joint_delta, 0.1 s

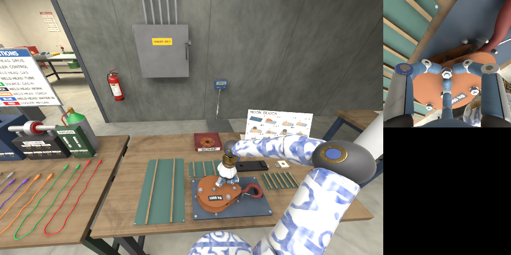R joints 55 44 65 120 -53 52 -152, 450 -24 66, 0 0 -100, -97 -22 0, 25, tips 0 -21 132, 18 10 133, -18 10 132. Torso joints 577. Base. Camera 27 150 744, 80 0 -60, -1 -100 0

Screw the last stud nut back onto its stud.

R500498499500503499508492t500505500i496498500m504498500 B500500500
